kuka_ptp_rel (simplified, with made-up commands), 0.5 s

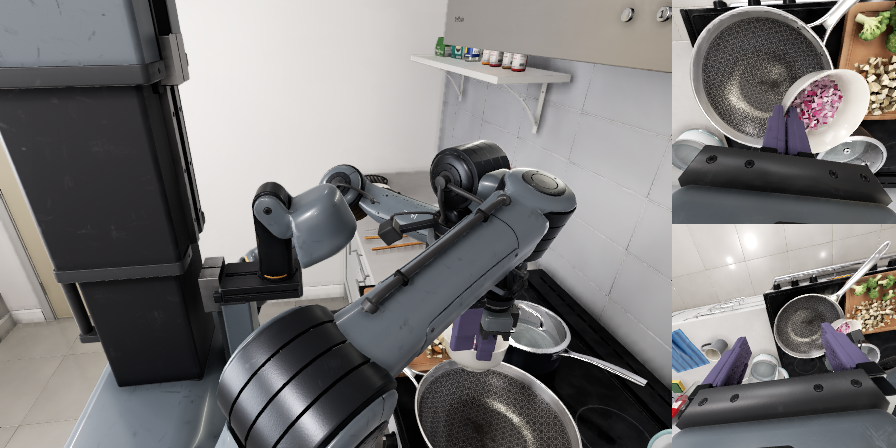R joints 158 4 -141 72 81 107 -64, 391 -26 438, 0 0 -100, 0 100 0, 94. L joints 134 11 -126 79 -73 48 138, 547 108 210, 0 -2 -100, 22 98 -2, 6. Torso joints 428. Base. Camera 190 -428 803, 10 88 -46, 99 -12 -1

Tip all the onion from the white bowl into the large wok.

R: PTP_REL {A1 0.01, A2 -0.10, A3 -0.19, A4 0.04, A5 0.40, A6 -0.15, A7 0.25}
L: PTP_REL {A1 -7.71, A2 8.08, A3 12.76, A4 -0.10, A5 7.31, A6 -1.79, A7 15.07}
L: GRIP(0.4)
SET_torso({t1 0.9})
